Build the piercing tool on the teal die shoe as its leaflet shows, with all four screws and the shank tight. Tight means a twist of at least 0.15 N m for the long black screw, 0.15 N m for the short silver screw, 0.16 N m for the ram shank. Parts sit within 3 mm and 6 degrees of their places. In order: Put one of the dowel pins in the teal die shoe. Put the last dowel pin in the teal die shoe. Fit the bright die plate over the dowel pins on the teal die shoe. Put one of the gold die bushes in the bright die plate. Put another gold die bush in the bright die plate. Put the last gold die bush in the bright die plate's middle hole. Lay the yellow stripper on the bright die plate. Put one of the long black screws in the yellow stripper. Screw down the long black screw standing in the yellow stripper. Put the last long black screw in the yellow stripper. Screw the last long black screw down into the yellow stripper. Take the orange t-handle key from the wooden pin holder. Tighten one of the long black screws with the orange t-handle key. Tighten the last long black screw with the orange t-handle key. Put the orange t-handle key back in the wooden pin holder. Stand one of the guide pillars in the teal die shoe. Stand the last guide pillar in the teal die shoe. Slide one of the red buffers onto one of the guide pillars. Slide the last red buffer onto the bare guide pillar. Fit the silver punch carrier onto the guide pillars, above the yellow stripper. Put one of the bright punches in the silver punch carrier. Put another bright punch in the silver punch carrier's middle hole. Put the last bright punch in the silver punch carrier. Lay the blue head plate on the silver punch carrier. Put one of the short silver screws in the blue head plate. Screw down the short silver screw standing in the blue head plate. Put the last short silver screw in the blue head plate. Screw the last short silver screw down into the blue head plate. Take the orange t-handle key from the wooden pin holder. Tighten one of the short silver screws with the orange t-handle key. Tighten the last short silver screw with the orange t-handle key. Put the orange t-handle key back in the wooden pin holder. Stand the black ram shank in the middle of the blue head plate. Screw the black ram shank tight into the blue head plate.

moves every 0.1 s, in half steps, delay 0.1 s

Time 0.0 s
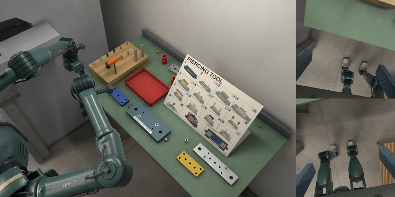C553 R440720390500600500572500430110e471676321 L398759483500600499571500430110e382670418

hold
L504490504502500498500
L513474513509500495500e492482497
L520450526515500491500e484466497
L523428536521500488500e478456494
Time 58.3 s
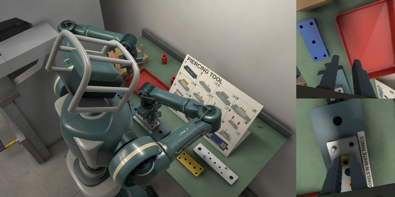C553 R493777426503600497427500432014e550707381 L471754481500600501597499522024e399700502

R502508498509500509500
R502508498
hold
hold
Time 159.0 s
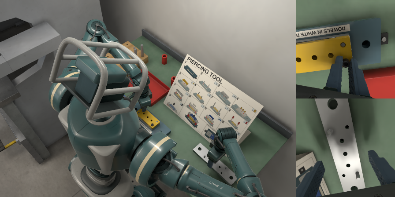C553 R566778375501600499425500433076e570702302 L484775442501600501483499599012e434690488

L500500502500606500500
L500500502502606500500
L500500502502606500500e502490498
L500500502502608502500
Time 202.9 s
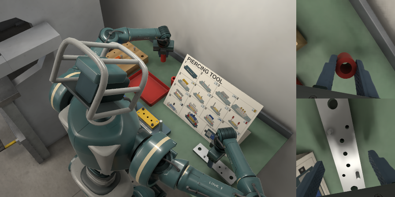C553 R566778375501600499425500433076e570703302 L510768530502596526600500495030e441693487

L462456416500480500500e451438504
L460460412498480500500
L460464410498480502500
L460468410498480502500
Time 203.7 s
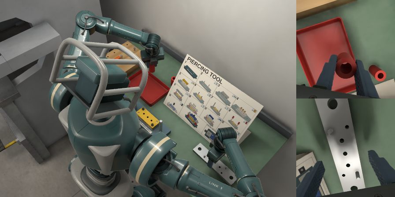C553 R566777375501600499425500433076e570703302 L493752491495596526597499524030e425675486

L460478408500478500500
L460480406500480500500
L458482406498480502500
L458482406498480502500e507472485
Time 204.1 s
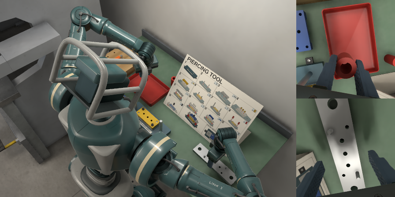C553 R566778375501600500425500433076e570703302 L484747471491596525592499539030e423668483

L460486408500480502500e516470481
L466490414500482500500e518474482
L474498435498486500500e517482486
L482504456498490502500
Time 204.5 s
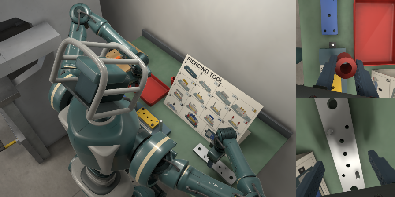C553 R566778375501600499425500433076e570703302 L476744452488596524586499551030e427662479

L490504477
L497502494500498500500
L500500500
hold
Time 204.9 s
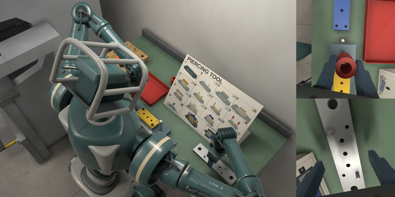C553 R566778375501600500425500433076e570703302 L474745448486596523584499554030e428662479

L502500500
L502508500
L502518500
L500520500
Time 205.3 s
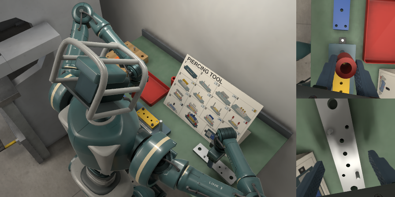C553 R566778375501600499425500433076e570703302 L474747448486596523584499554030e429663479

L500516498
L500514500
L500514500
L500510500498500500500
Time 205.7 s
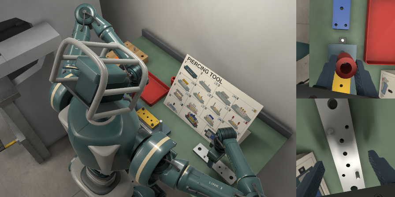C553 R566778375501600499425500433076e570703302 L474750448486596523584499554030e431664480

hold
hold
hold
L500520500
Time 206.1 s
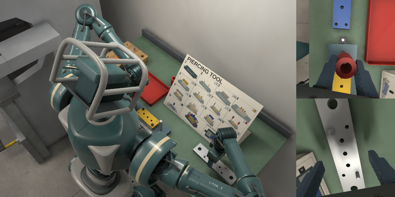C553 R566778375501600500425500433076e570703302 L474751448486597522584500554030e431665480

L500542500
L500558500
L500564500
L500566500e534530503
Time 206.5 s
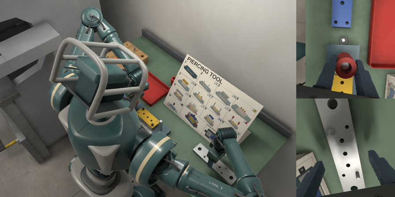C553 R566778375501600499425500433076e570703302 L474763448486597522584500554030e437671482

L500562500e532532503
L500548498e524530504
L500534498
L500516500
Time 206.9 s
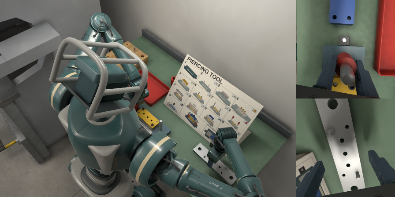C553 R566778375501600500425500433076e570702302 L474774448486597522584500554030e442678482

hold
hold
L500502500500500500514
hold
hold
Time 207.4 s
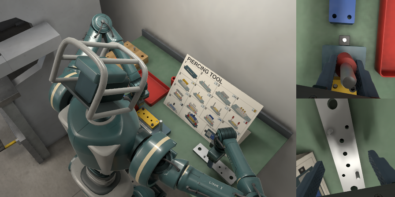C553 R566778375501600499425500433076e570703302 L474774448486597522584500554038e443678482

hold
R500508500500500500494 L498490500
R500520502 L498470500
R500530502 L500452500
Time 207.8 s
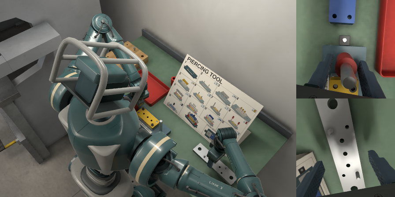C553 R566779375501600499425500433071e571703303 L474773448486597522584500554044e441676482

R500536500502500500500 L500442500
R500534500 L500440502
R500530500 L500442502500498500500
R498522500 L501452508500488500500
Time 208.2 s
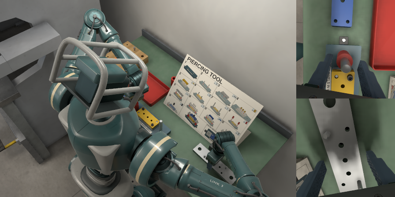C553 R566786376501600500425501433070e572704305 L474762448486597522584500554044e436671482

L502466518500476500500e476480496
L505478529500468500512
L507486535500464502500
L507494537500464502500
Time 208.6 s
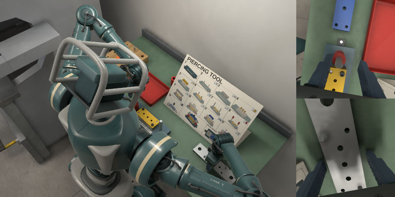C553 R566788376501600500426501433070e572704306 L475753452482597519572500569053e429667481

L509498535500464500500
L511498533500464500500
L511500533500464500500
L513502533500464500500
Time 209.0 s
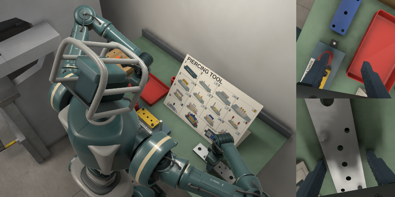C553 R566788376501600500426501433070e572704305 L477752460477597513550500587056e427668483

L515502532500464500500
L515502532502464500500e506502499
L515504530502464500500e506502499
Re502494502 L519504530500464498500e506506501
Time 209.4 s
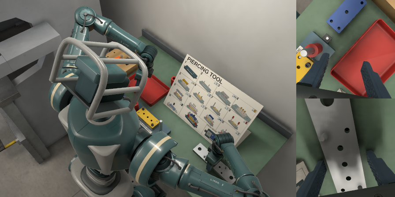C553 R566788376501600500425501433070e572705305 L480753467474596506523500597056e428670483

L520506528500462498500
L520506528500462500500
L522506528500464500500
L522506526500464500500
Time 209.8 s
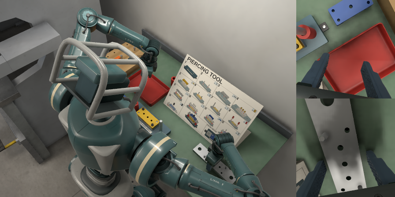C553 R566788376501600500425501433070e572704306 L484754474474597498494500600056e430672484

L524506524500464500500
L526506522500464500500
L526508522502464500500
L528508521502464500500
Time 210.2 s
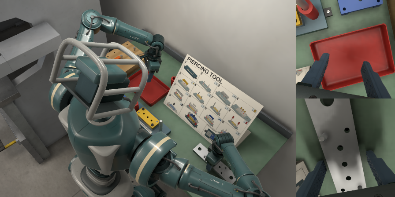C553 R566788376501600500425501433070e572704306 L490755479475596491467500594056e434675484

L528508519500464500500e513528507
L528508519500464498500
L530510521500464498500
L533508517500464500500
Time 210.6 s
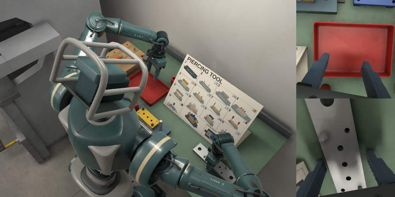C553 R566788376501600500426501433070e572704306 L496757484479597485441500581056e438680485

L533508515500464500500
L533510515500464500500
L535510515500464500500
L537510513502464500500
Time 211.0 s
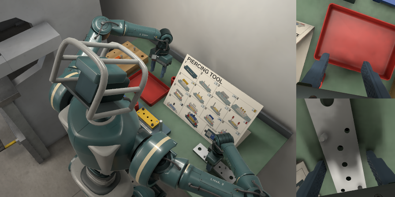C553 R566788376501600500426501433070e572704306 L504759487484596479421500562056e444684484

L537510511502464498500
L535512511500464498500
L537512511500464500500
L539512510500464500500
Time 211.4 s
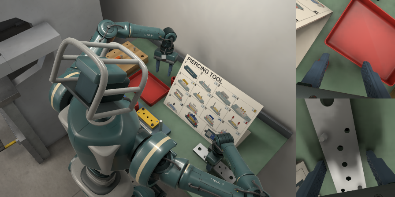C553 R566788376501600500426501433070e572704306 L512762490490596476407500537056e449688482

L539512508500464500500
L537514507500464500500
L537516507500464500500
L531516507500470500500
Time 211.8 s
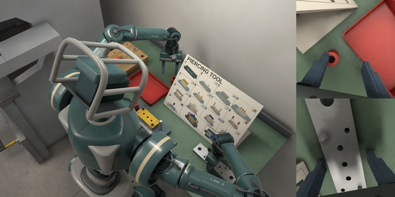C553 R566788376501600500425501433070e572704306 L520765492497596473400499510056e455692480

L522514504502478500500
L512510501502488498500
L504504500500496498500
hold
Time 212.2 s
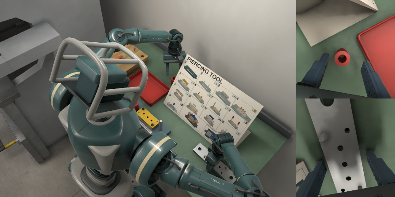C553 R566788376501600500425501433070e572704306 L524768492501597474400500495056e457694479

hold
hold
L504518498500500500494
L506536499
